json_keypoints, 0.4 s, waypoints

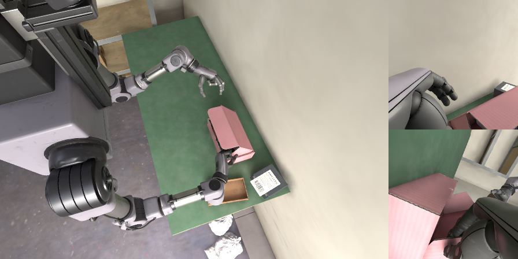R 502 -112 120, 93 25 -26, -24 97 7, 0, tips 15 40 124, 21 52 126, 5 53 125, -12 43 56, -28 40 50. L 483 163 248, 3 -61 -79, -96 22 -20, 61, tips 15 -8 124, 24 -85 125, 5 -84 125, -11 -40 66, -27 -38 59. Base. Camera 255 -382 1057, 10 43 -90, 96 -29 -3
{"right": {"points": [390.2, -142.0, 151.1, 504.7, -122.1, 119.8, 500.0, -102.7, 121.2], "thumb": [15.5, 40.3, 123.9], "index": [20.9, 52.4, 125.8], "middle": [5.0, 53.5, 124.8], "ring": [-11.8, 42.7, 55.7], "little": [-27.8, 40.4, 50.4]}, "left": {"points": [480.0, 236.5, 343.1, 444.6, 172.1, 240.0, 521.9, 154.4, 256.2], "thumb": [14.6, -8.5, 124.0], "index": [23.9, -84.5, 125.3], "middle": [5.0, -84.3, 124.9], "ring": [-11.3, -40.1, 65.8], "little": [-27.1, -37.9, 59.2]}, "base": [0.0, 0.0, 0.000]}

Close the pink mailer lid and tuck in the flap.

{"right": {"points": [390.3, -142.2, 150.8, 504.7, -122.2, 118.8, 499.9, -102.8, 120.2], "thumb": [19.3, 58.5, 116.8], "index": [19.9, 39.5, 120.4], "middle": [5.0, 45.3, 120.9], "ring": [-11.6, 42.3, 56.1], "little": [-27.6, 40.4, 50.4]}, "left": {"points": [515.9, 197.4, 320.1, 463.6, 104.2, 252.1, 544.3, 100.9, 243.1], "thumb": [14.6, -7.8, 124.0], "index": [23.9, -84.8, 125.3], "middle": [5.0, -84.4, 124.9], "ring": [-11.5, -40.1, 65.9], "little": [-27.2, -37.9, 59.1]}, "base": [0.0, -0.1, 0.000]}
